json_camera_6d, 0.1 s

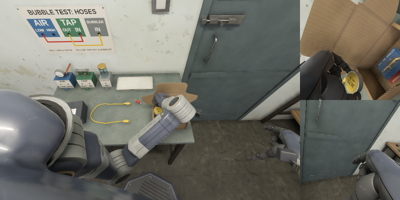R 374 141 454, -12 27 96, 57 -77 29, 72, tips 15 -12 123, 15 105 124, 6 43 74, -10 40 66, -21 39 59. L 43 48 649, -35 53 78, -4 82 -58, 28, tips 15 -17 124, 15 -75 125, 7 -45 63, -10 -42 56, -22 -42 50. Base. Head 26 55. Camera 705, 0 -57 -82
{"right": {"position": [0.374, 0.141, 0.454], "rotation": [-0.814, -0.577, 0.063, 0.569, -0.770, 0.288], "gripper": 0.072, "thumb": [0.015, -0.012, 0.123], "index": [0.015, 0.105, 0.124], "middle": [0.006, 0.043, 0.074], "ring": [-0.010, 0.040, 0.066], "little": [-0.021, 0.039, 0.059]}, "left": {"position": [0.043, 0.048, 0.649], "rotation": [0.938, 0.229, 0.261, -0.040, 0.817, -0.575], "gripper": 0.028, "thumb": [0.015, -0.017, 0.124], "index": [0.015, -0.075, 0.125], "middle": [0.007, -0.045, 0.063], "ring": [-0.010, -0.042, 0.056], "little": [-0.022, -0.042, 0.050]}, "base": [0.000, 0.000, 0.000], "head": [0.452, 0.958]}

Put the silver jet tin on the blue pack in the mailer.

{"right": {"position": [0.374, 0.141, 0.454], "rotation": [-0.814, -0.577, 0.062, 0.569, -0.771, 0.287], "gripper": 0.071, "thumb": [0.015, -0.012, 0.123], "index": [0.015, 0.106, 0.124], "middle": [0.006, 0.043, 0.074], "ring": [-0.010, 0.040, 0.066], "little": [-0.021, 0.040, 0.059]}, "left": {"position": [0.093, 0.048, 0.661], "rotation": [0.940, 0.191, 0.284, 0.008, 0.817, -0.577], "gripper": 0.013, "thumb": [0.016, -0.031, 0.122], "index": [0.016, -0.063, 0.123], "middle": [0.007, -0.045, 0.064], "ring": [-0.010, -0.043, 0.056], "little": [-0.021, -0.042, 0.050]}, "base": [0.000, 0.000, 0.000], "head": [0.452, 0.957]}
